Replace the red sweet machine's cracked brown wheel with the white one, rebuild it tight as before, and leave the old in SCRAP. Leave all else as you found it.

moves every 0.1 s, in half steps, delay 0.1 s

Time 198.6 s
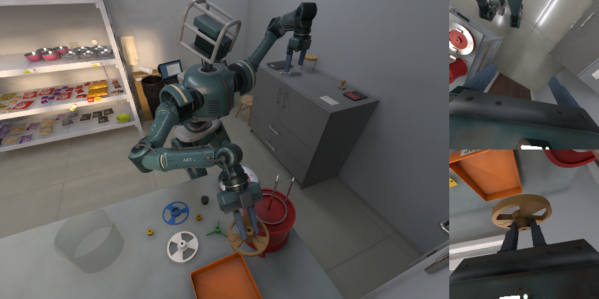C542 R517638316527574439592500540025e435620375 L580588495500600500569500572110e569561564

R466588453
R466590453
R469588454
R472586460e493520505
R481570471e500512502
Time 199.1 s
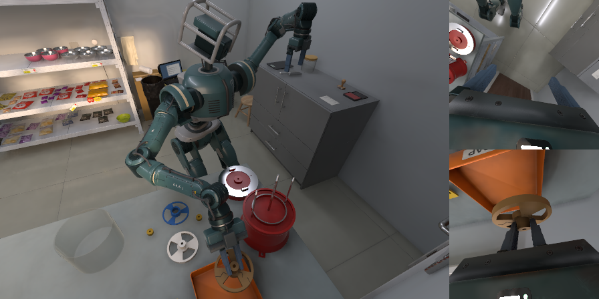C542 R507663302527574439592500540025e430628376 L580588495500600500569499572110e569561564

R487552482e502512502
R495528493
hold
hold
hold
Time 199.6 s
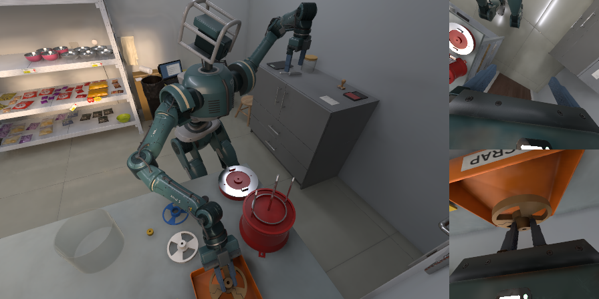C542 R504675298527574439592500540025e430631377 L580588495500600500569499572110e569561564

R500498500
R500502500
R500516500
R500532500
R500542500
R500542500500498498500
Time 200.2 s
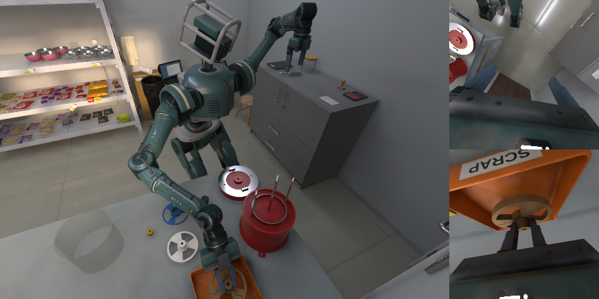C542 R504679297527574439592500540025e431632377 L580588495500600500569499572110e569561564

R500538500
R500534500
R500524502
R500516502500502500515
R500506500
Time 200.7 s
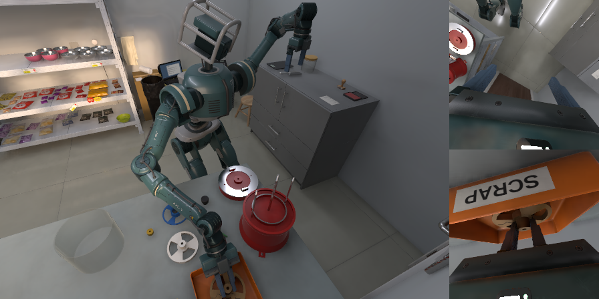C542 R504689298528574439591500541025e432636378 L580588495500600500569499572110e569561564

hold
hold
hold
hold
R492480515
R485460533500498500503
